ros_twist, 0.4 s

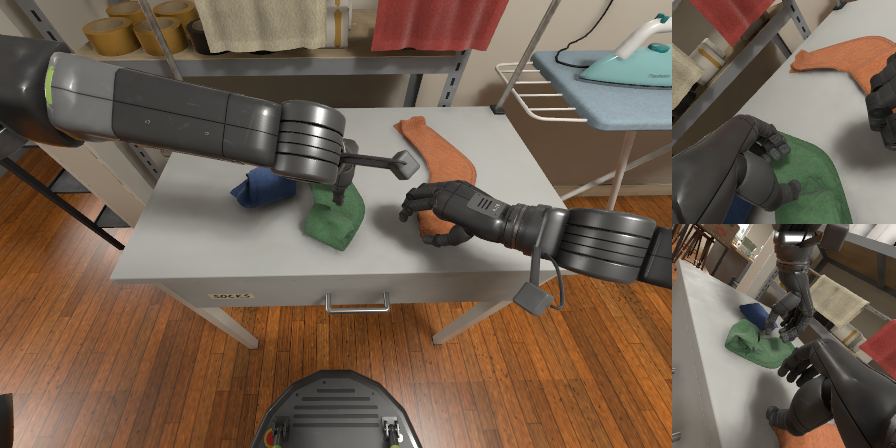R 409 -143 874, 30 34 -89, 58 67 45, 40, tips 15 19 125, 21 74 125, 4 75 125, -13 75 122, -27 77 109. L 485 -14 887, 7 -1 -100, -97 22 -7, 35, tips 15 -22 124, 21 -72 125, 4 -72 125, -12 -72 122, -28 -74 109. Base. Head 0 46. Camera 155 -2 1250, 57 0 -82, 0 -100 0

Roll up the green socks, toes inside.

right_twist: {linear: {x: 0.000, y: 0.000, z: 0.000}, angular: {x: 0.00, y: 0.00, z: 0.00}}
right_gripper: {position: 0.040}
right_thumb: {thumb_x: 0.000, thumb_y: 0.000, thumb_z: 0.000}
right_index: {index_x: 0.000, index_y: 0.000, index_z: 0.000}
right_middle: {middle_x: 0.000, middle_y: 0.000, middle_z: 0.000}
right_ring: {ring_x: 0.000, ring_y: 0.000, ring_z: 0.000}
right_little: {little_x: 0.000, little_y: 0.000, little_z: 0.000}
left_twist: {linear: {x: -0.073, y: 0.020, z: -0.001}, angular: {x: -0.03, y: -0.10, z: -0.12}}
left_gripper: {position: 0.046}
left_thumb: {thumb_x: 0.000, thumb_y: 0.014, thumb_z: 0.000}
left_index: {index_x: 0.000, index_y: -0.015, index_z: 0.000}
left_middle: {middle_x: 0.000, middle_y: -0.013, middle_z: 0.001}
left_ring: {ring_x: 0.000, ring_y: -0.015, ring_z: 0.000}
left_little: {little_x: 0.000, little_y: -0.015, little_z: 0.000}
cmd_vel: {linear: {x: 0.000, y: 0.000}, angular: {z: 0.000}}
head: {pan: 0.00, tilt: 0.00}
